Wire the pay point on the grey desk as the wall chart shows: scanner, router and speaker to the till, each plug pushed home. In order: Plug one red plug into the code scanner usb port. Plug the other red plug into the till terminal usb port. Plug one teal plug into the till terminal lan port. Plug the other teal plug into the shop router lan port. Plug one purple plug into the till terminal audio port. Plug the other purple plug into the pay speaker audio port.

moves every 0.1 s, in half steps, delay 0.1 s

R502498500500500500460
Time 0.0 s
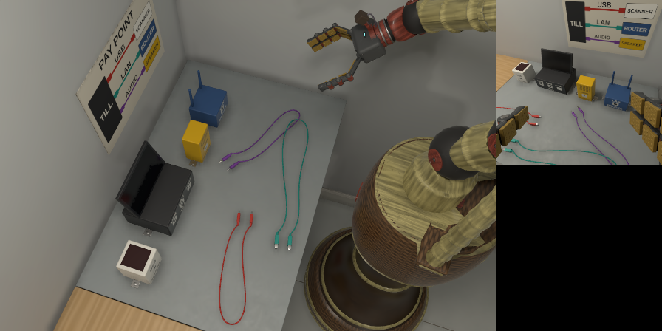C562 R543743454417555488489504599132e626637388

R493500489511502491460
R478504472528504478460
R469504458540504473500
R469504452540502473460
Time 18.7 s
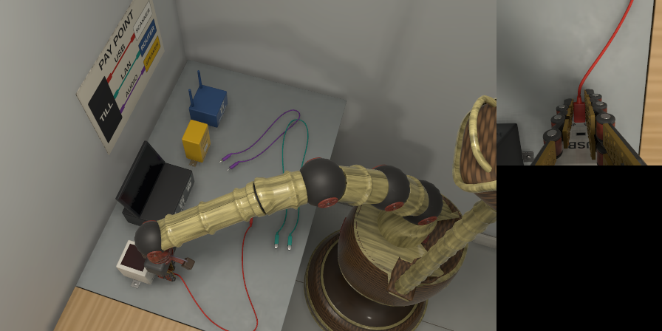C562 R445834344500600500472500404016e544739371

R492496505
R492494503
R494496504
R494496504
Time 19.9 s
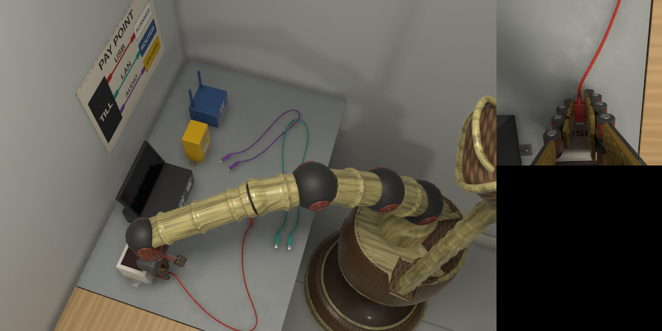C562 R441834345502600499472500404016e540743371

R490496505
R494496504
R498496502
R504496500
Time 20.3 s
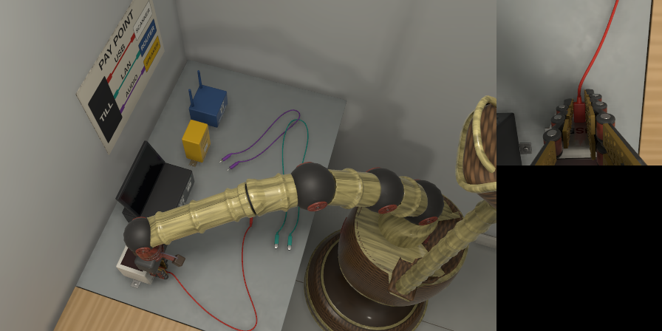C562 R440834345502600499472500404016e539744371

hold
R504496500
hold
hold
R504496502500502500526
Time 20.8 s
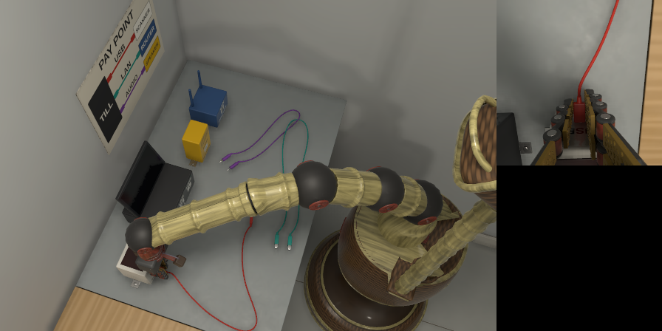C562 R440834345500600499472500404016e540743371

hold
hold
hold
R504496500
hold
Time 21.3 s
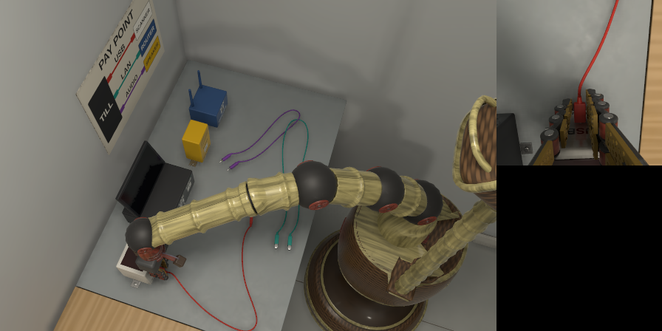C562 R440834345500600499472500404024e540743371

hold
hold
hold
hold
R510482503500500504500
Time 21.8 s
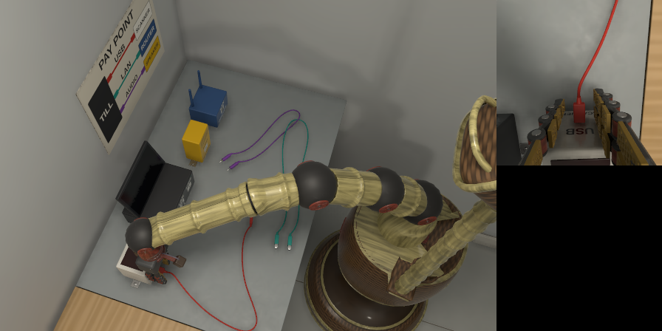C562 R440834345501600499472500404042e540743371

R520458505499500508500
R525442508495504520500
R525448512489510535500
R525460516484514547500
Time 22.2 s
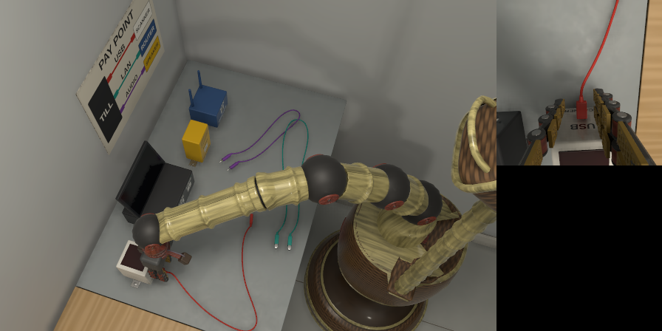C562 R442828346493600498471496404042e548734373

R528464522482518551500
R534464529480524553500
R541464537474530550500
R551468546471534542500
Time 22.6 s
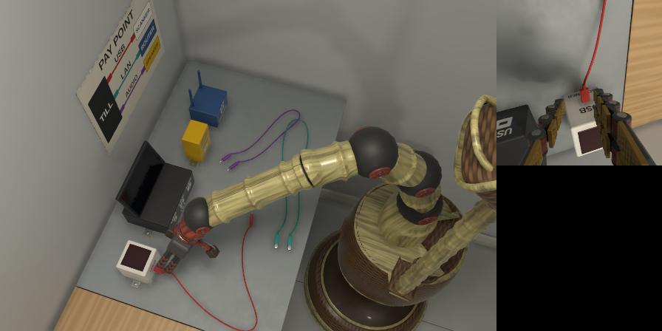C562 R448821350457590490464472411042e572717380

R562474559470542524500
R567480565467548508500
R569488567464550497500
R571498569465552489500
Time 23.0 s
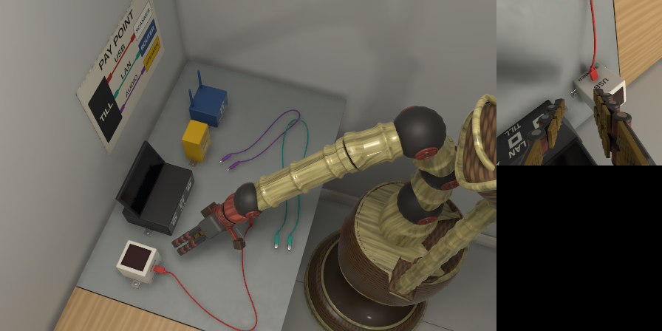C562 R460816362436576488448446434042e593709387

R571508567469550482500
R568512563474546474500
R556516552483540461500
R547518540490532447500
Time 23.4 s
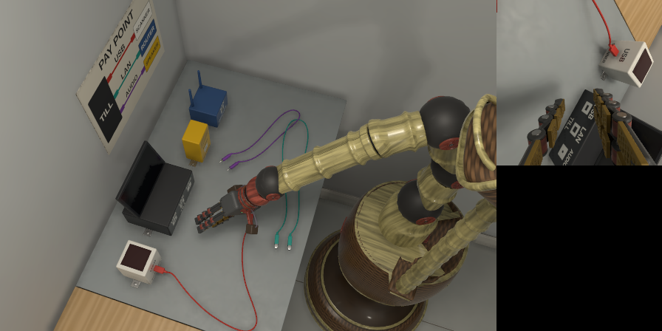C562 R475817376441580492424441472042e605706390

R538520531494524439500
R534518525497518438500
R532518522501516436500
R531516518503514436500
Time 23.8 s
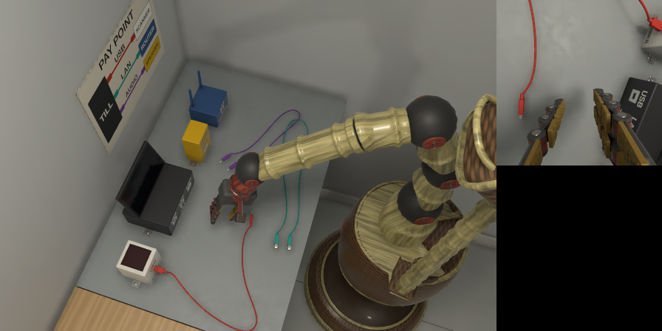C562 R484821383476597496403476491042e594707391

R531518516503512434500
R529518514503510436500
R527520512503508438500
R527520508502506446500
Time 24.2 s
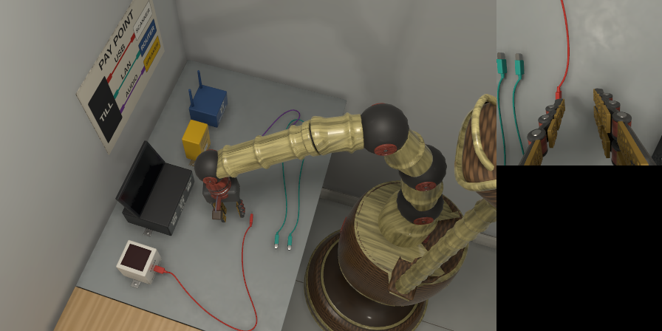C562 R490825386521598497402521501042e572716391

R524522506502504468500
R520520503501502488500
hold
R506500500
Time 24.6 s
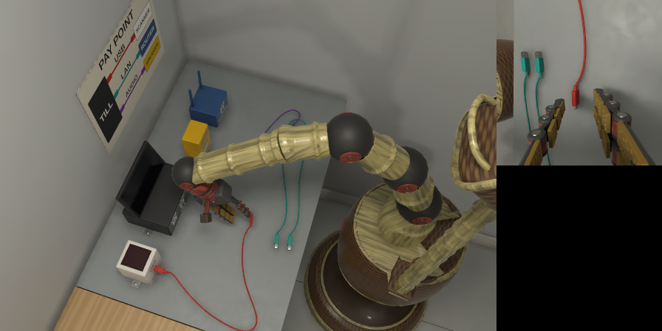C562 R494830387545589497411545505042e559723391

hold
hold
hold
R504498502500500500476
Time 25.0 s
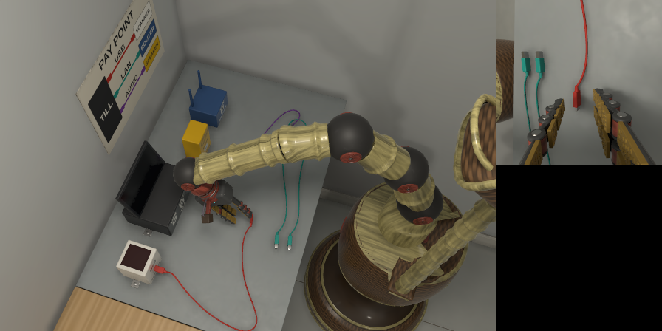C562 R494831387545589497411545505042e559724391

R510506503
R516516501
R518520499
R518520499
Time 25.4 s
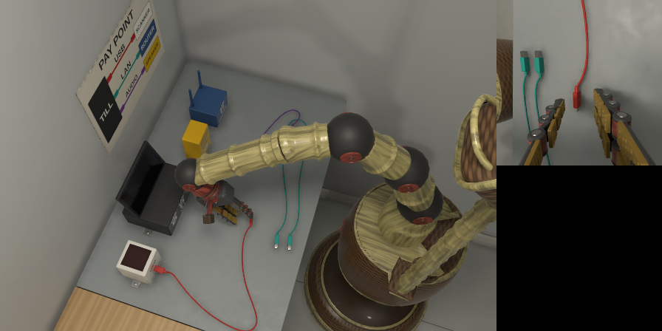C562 R496833387545589497411545505041e559724391

R514518501
R514516501
R512514501
R510512501
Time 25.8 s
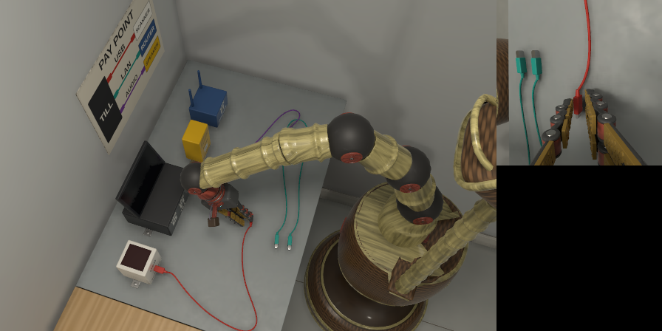C562 R498838387545589497411545505018e559724391

R506514500
R506514500
R508508501502502502500
R512506501502502504500
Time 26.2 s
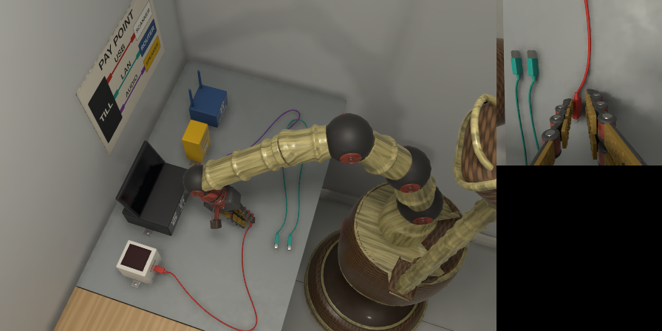C562 R500841387545589497411545505018e559724391

R516506501500500506500
R518506501499500510500
R514506501501500516500
R514506501503500520500
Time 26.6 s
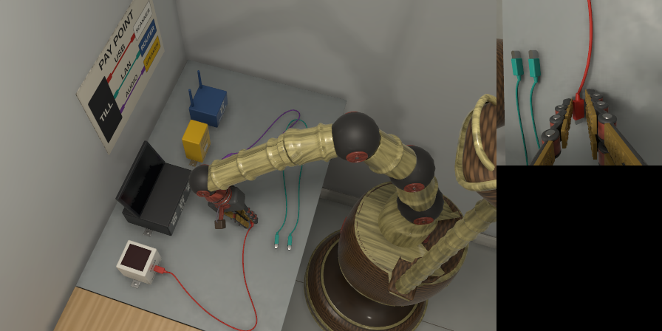C562 R502841387542591497409542506019e562722391

R514500499502500526500
R516500499502500532500
R516498499501498534500
R512498501501498534500
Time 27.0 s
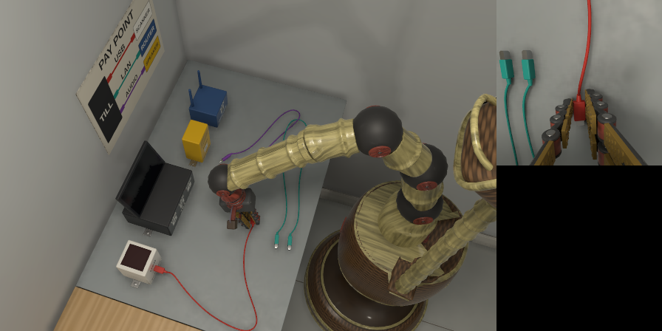C562 R504842387524597499403524506018e575715391

R508496503502500530500e554474498
R506496502502500524500e540480499
R502496500501500514500
hold
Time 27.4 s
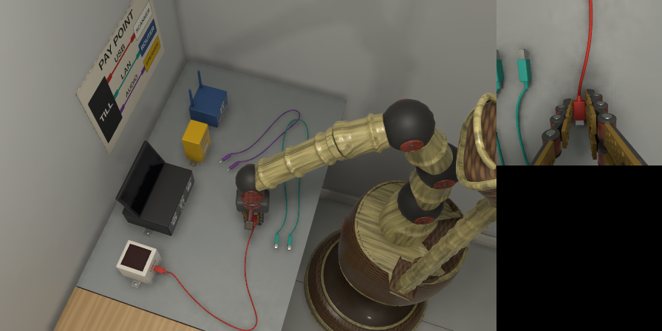C562 R506843387502600500400502506018e588710391

hold
hold
hold
R504496500500500502497
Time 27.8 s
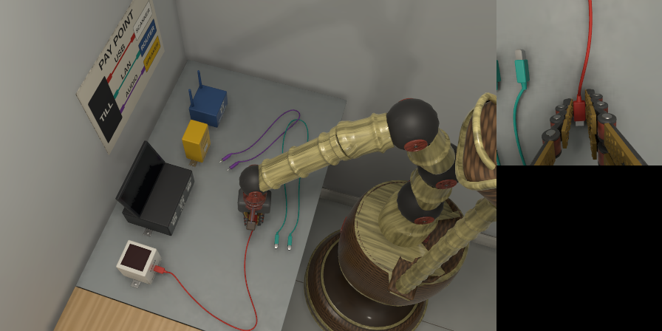C562 R506843387501600500400500506018e589709391

hold
R504496502500500500500
R502498502
R502502500500500500497
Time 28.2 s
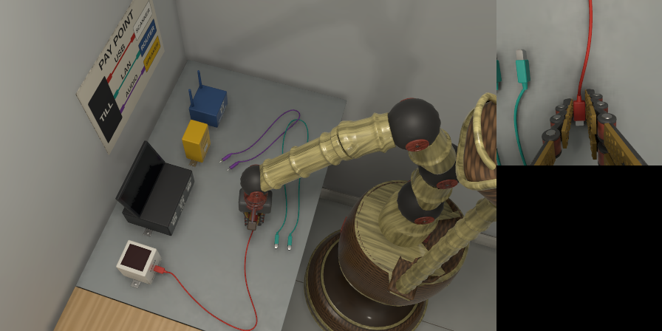C562 R506843387500600500400500506017e589709391

R502506500
R502508500
hold
hold
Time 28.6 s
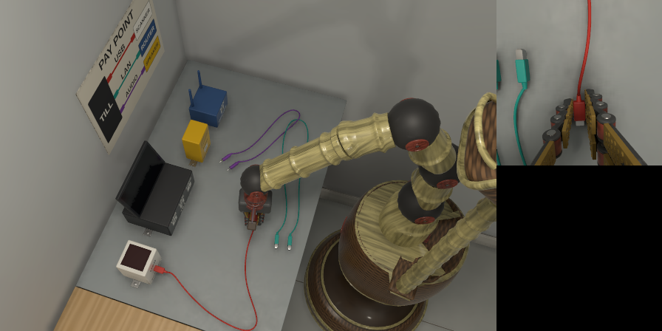C562 R506843387500600500400500506017e589709391

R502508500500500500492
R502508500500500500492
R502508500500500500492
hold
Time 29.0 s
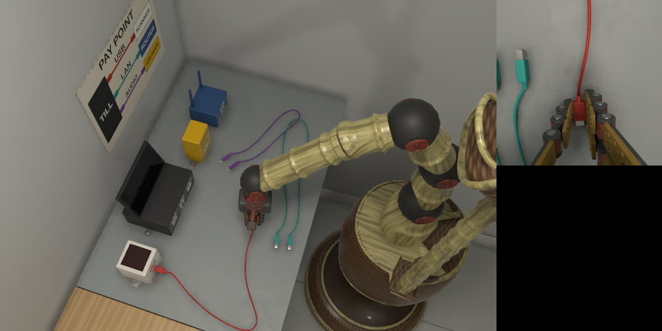C562 R506843387500600501400500506016e588709391

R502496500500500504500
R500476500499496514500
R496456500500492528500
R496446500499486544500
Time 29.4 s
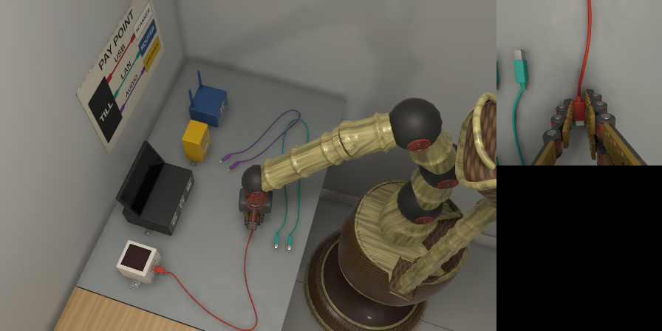C562 R505842387496600500400496505016e592708391

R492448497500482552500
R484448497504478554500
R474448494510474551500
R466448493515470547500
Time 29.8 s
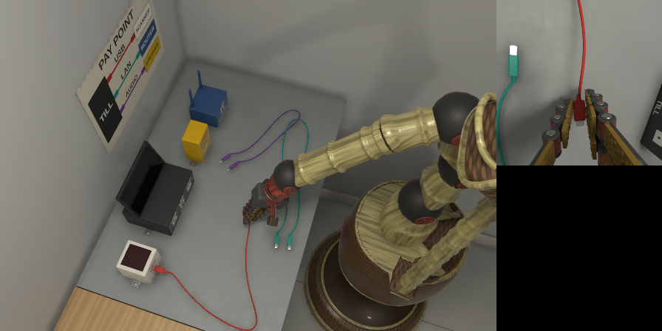C562 R503831386462592498408462492018e613704392

R455448491519464538500
R445450488526458524500
R435460487533454512500
R429472487535454509500
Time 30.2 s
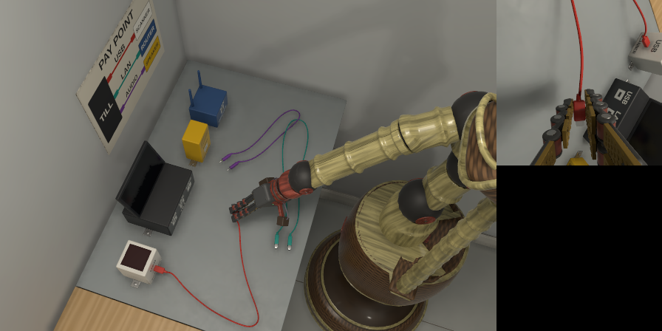C562 R493821384439579497428442462016e619704392

R427486487536454505500
R427498487536454503500
R433510489533456492500
R440520494528460478500
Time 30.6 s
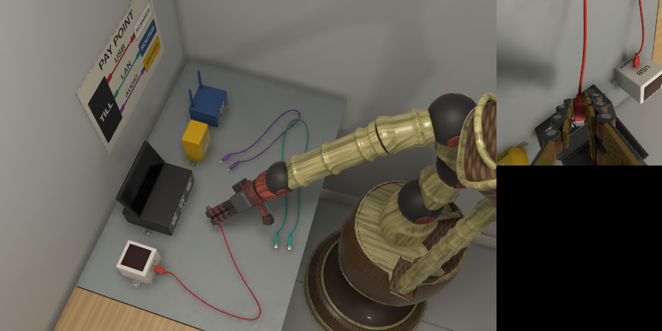C562 R476818381438578496449456426016e606705391

R450526496523466464500
R460528499517472455500
R468528502514476451500
R474528502512480449500
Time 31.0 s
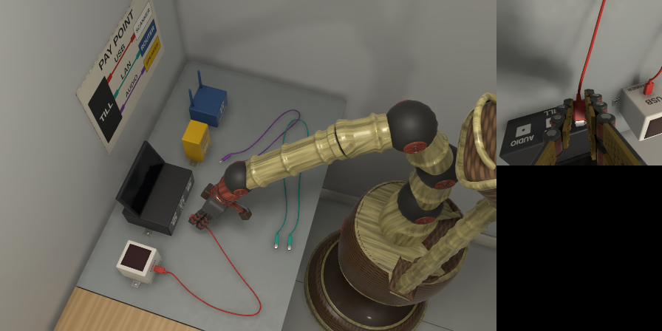C562 R465824380461592496463481409016e585710389

R480530505508484452500
R484528505505490460500
R488524505504494474500
R492518503
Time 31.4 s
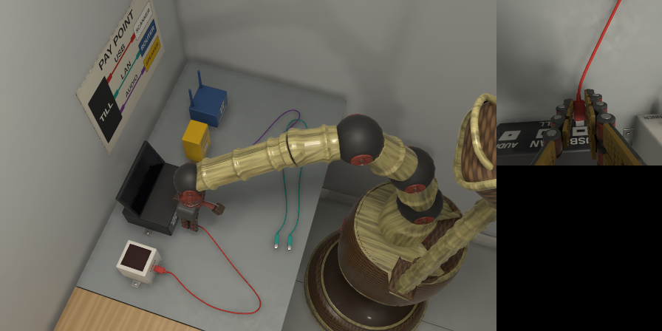C562 R459831380495600499471498404016e561722388

R496512502500500500500
hold
hold
hold
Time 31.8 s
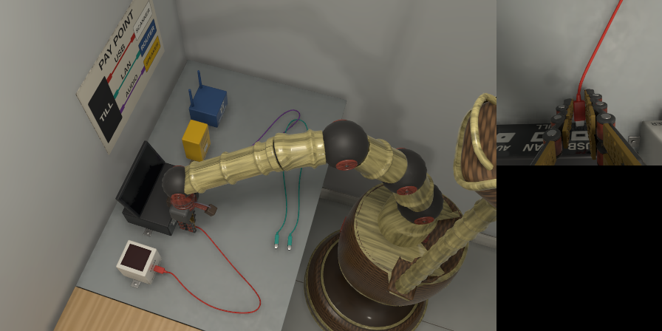C562 R458834381500600500472500404016e556725388

R496498504
R490498505
R486498505
R488498505
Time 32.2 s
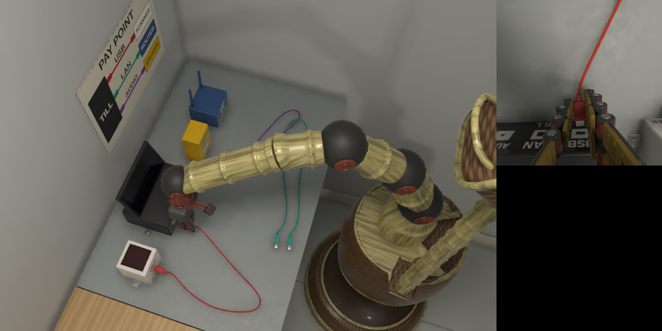C562 R456834381500600500472500404016e555726388

R490496505500500500500
R492496505
R492496503
R494496504
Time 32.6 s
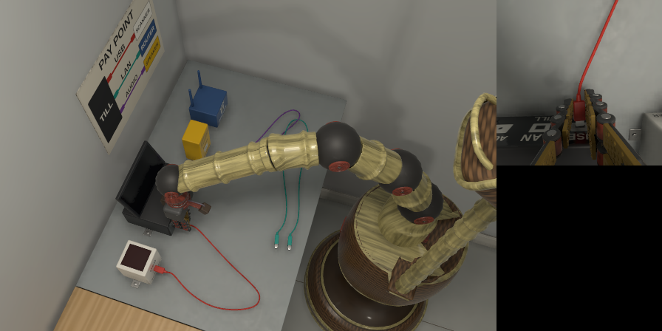C562 R453834382500600500472500404016e552728388

R494496504
R492496503
R490496503
hold
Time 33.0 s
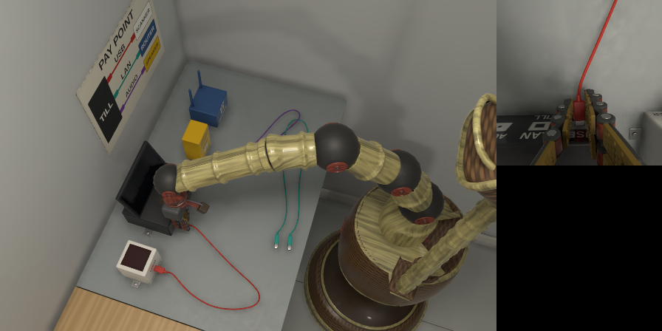C562 R453834382501600500472500404016e551729388

hold
R498498502
R506498500
R512498497
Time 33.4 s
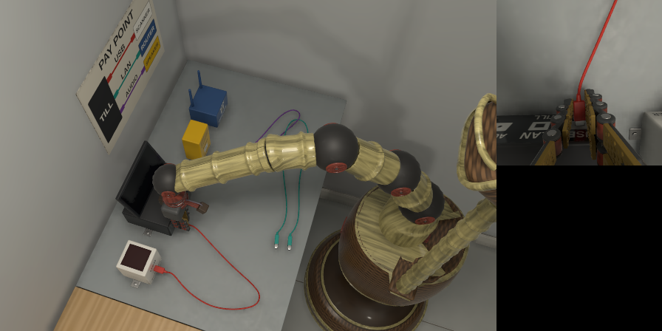C562 R453834382501600500472500404016e551730388

R516498497
R514498497
hold
hold
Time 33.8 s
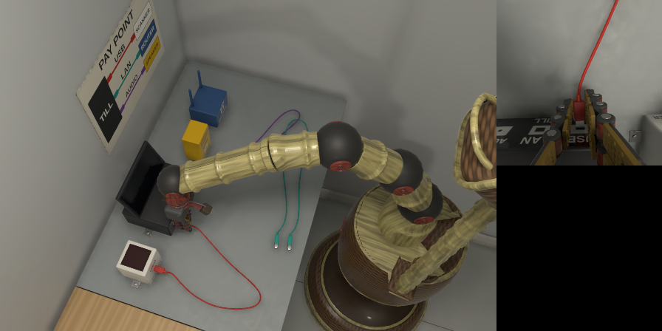C562 R454835381500600500472500404016e553727388

hold
R502494502
R500494504498500500500
R496494504
R492496503
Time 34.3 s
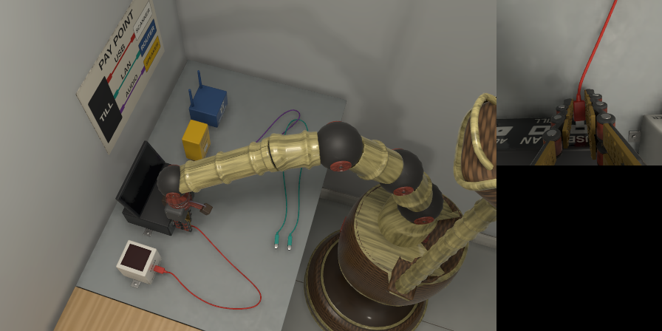C562 R454834381500600500472500404016e553727388

R492496503
R494496504
R494496504
R492496505
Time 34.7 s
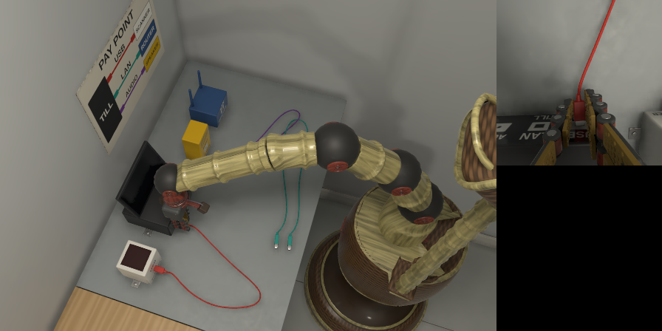C562 R453834382501600499472499404016e551729388

hold
hold
R500498502
R508500499
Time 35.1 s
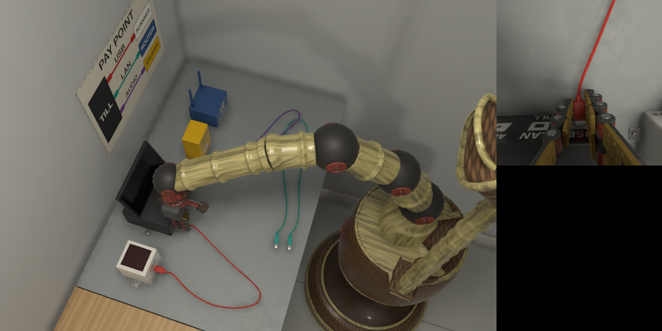C562 R453834382502600499472499404016e550730389

R514500497
R518498497
hold
hold
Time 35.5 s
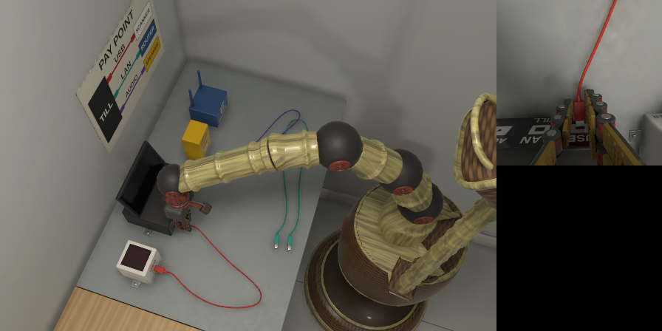C562 R454835382500600499472499404016e553728388

hold
R504496500
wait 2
R500496502
R496496502502502500500
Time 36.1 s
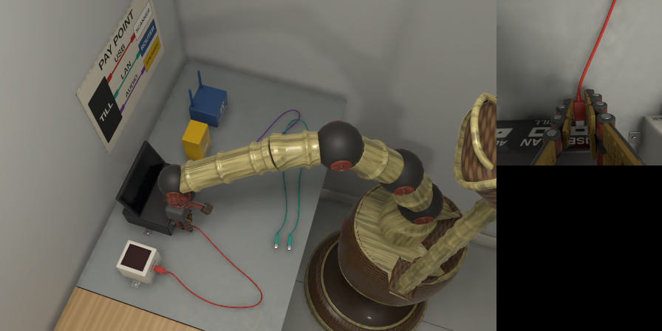C562 R455835381500600499472499404016e553727388

R494496504
R492496503
R492496503
R494496504
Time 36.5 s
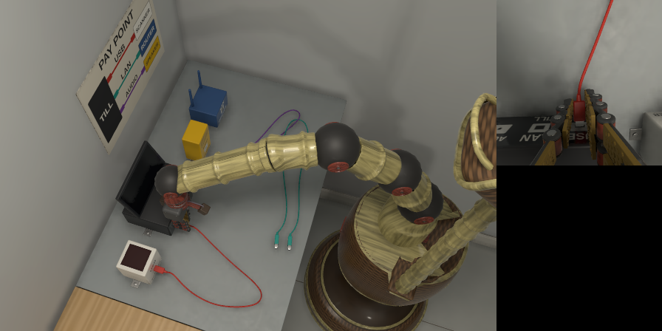C562 R453835382500600500471500404016e552728388

R494496504
R492496505
hold
hold
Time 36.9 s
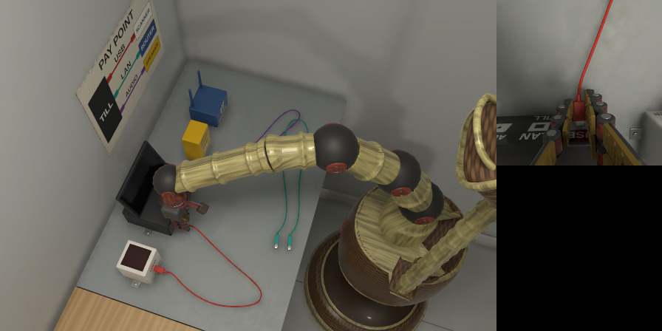C562 R453835382502600500472500404016e550730388

R500498502
R508498499
R514496497
R518496495
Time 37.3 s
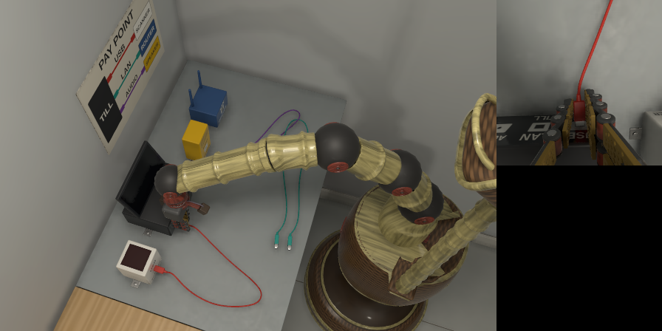C562 R453835382500600500471500404016e551729388

hold
hold
hold
hold
R500496502500498500500
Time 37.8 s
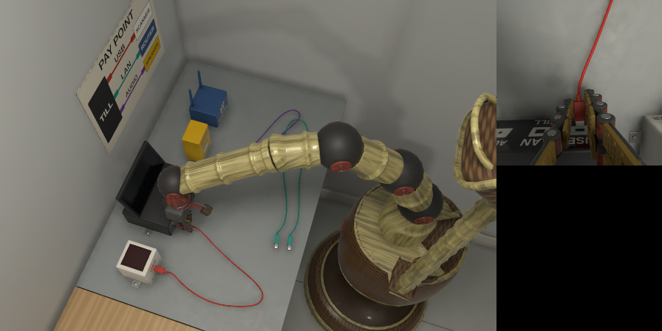C562 R455835381500600500471500404016e553727388

R498496504
R494496506
R492496505498500500500
R492496503
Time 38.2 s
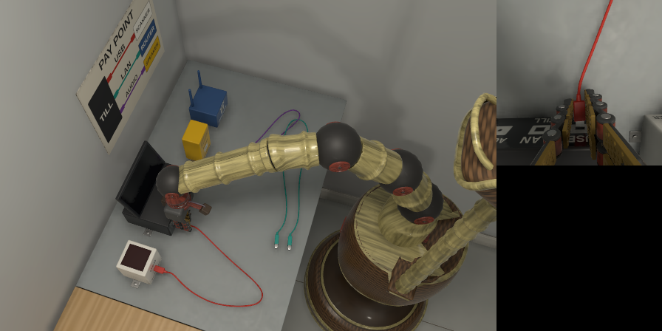C562 R454835382500600500472500404016e552728388

R494496504
R494498504
R492498503
hold
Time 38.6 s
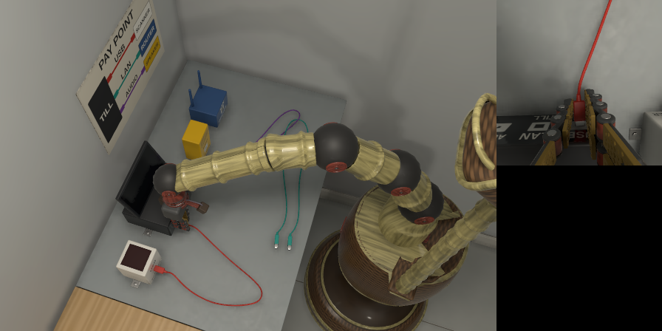C562 R453835382501600499472500404016e551729388

R492498503
hold
hold
R500498502
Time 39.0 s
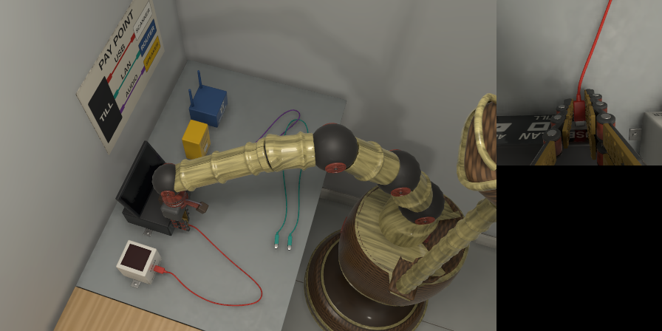C562 R452835382502600499472500404016e550730388

R508500499
R514500497
R518498497
R514498497
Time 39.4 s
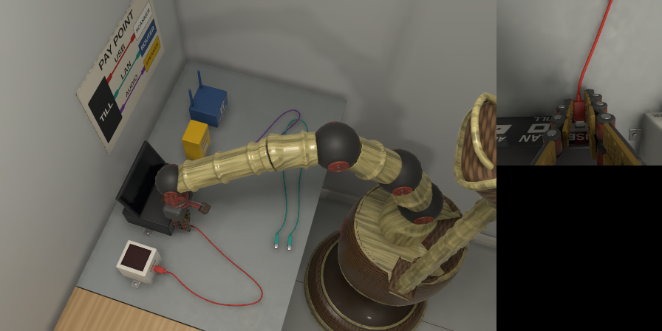C562 R454835382500600500472500404016e552728388

hold
hold
hold
R502494502496500502500
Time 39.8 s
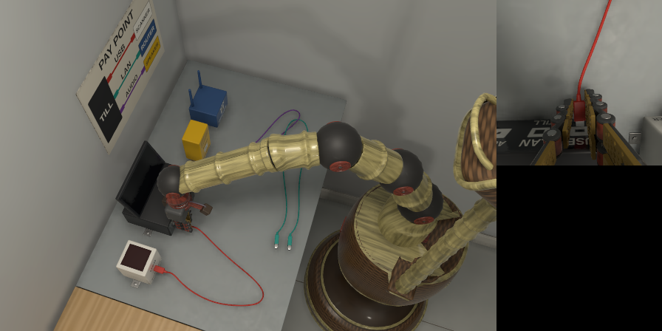C562 R455835381500600500472500404016e553728388

R502492504492502503500
R502492504490502505500
R502492502490502505500
R496492504
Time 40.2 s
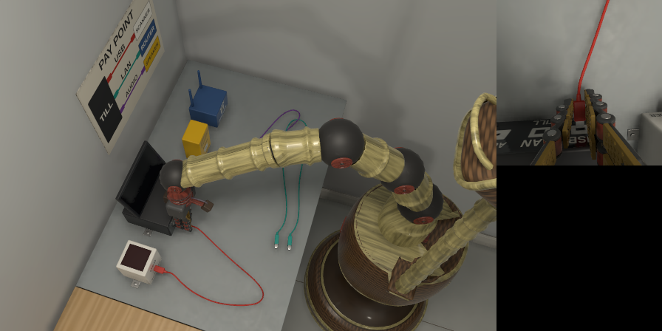C562 R454835382498600494471494404016e554727390

R494494506
R492498503
R494498504
R494496504
